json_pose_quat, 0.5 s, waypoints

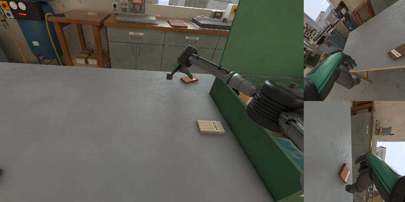R 766 -459 862, 12 -69 -72, 98 17 0, 53, tips 14 0 124, 14 94 125, 6 43 74, -10 40 66, -21 39 60. L 355 498 971, 13 3 -99, -98 -13 -13, 35, tips 15 -22 124, 21 -72 125, 4 -71 125, -13 -72 122, -28 -74 109. Base. Head -20 26. Camera 193 -31 1207, 71 -31 -63, -33 -94 8
{"right": {"position": [0.766, -0.459, 0.862], "rotation": [0.287, 0.595, 0.710, -0.243], "gripper": 0.053, "thumb": [0.014, 0.000, 0.124], "index": [0.014, 0.094, 0.125], "middle": [0.006, 0.043, 0.074], "ring": [-0.010, 0.040, 0.066], "little": [-0.021, 0.039, 0.060]}, "left": {"position": [0.355, 0.498, 0.971], "rotation": [0.052, -0.752, 0.656, -0.039], "gripper": 0.035, "thumb": [0.015, -0.022, 0.124], "index": [0.021, -0.072, 0.125], "middle": [0.004, -0.071, 0.125], "ring": [-0.013, -0.072, 0.122], "little": [-0.028, -0.074, 0.109]}, "base": [0.000, 0.000, 0.000], "head": [-0.348, 0.456]}

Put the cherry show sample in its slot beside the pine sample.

{"right": {"position": [0.779, -0.477, 0.852], "rotation": [0.291, 0.594, 0.709, -0.244], "thumb": [0.015, 0.001, 0.124], "middle": [0.006, 0.044, 0.074]}, "left": {"middle": [0.004, -0.070, 0.125], "ring": [-0.012, -0.072, 0.121]}}
